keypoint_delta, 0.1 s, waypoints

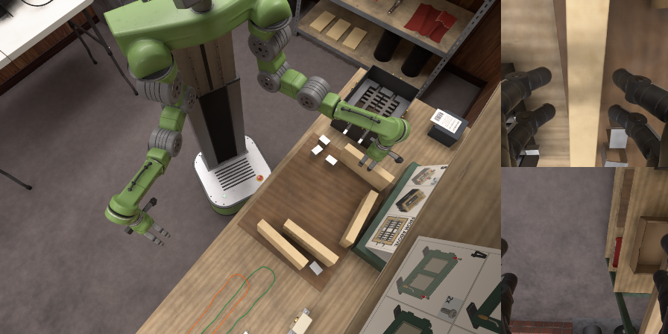R -410 1149 255, 0 100 0, 82 0 -57, 126, tips 18 -74 147, 18 74 147, -18 74 147, -18 -74 147. L 453 1171 527, 0 100 0, -69 0 -72, 51, tips 19 31 147, 18 -36 147, -18 -35 147, -18 31 147. Base. Camera 1305, -3 92 40, 100 3 0

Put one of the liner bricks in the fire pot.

R500500500499499499501500502 L500514499508500511492500493t500492497i500508498m500508498r500489497 B500500500
